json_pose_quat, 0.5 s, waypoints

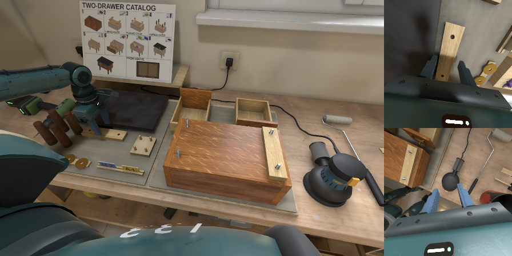R 534 -225 311, 18 24 -95, 79 -61 -1, 44. L 379 538 78, 0 0 -100, -96 -27 0, 51. Base. Head 26 45. Camera 103 36 540, 63 31 -71, 44 -90 0
{"right": {"position": [0.534, -0.225, 0.311], "rotation": [0.069, -0.888, -0.434, -0.134], "gripper": 0.044}, "left": {"position": [0.379, 0.538, 0.078], "rotation": [0.002, 0.798, -0.602, 0.001], "gripper": 0.051}, "base": [0.000, 0.000, 0.000], "head": [0.455, 0.787]}

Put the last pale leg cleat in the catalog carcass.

{"right": {"position": [0.533, -0.226, 0.311], "rotation": [0.068, -0.888, -0.435, -0.135]}, "left": {"position": [0.378, 0.538, 0.045], "rotation": [0.001, 0.795, -0.606, 0.002]}}
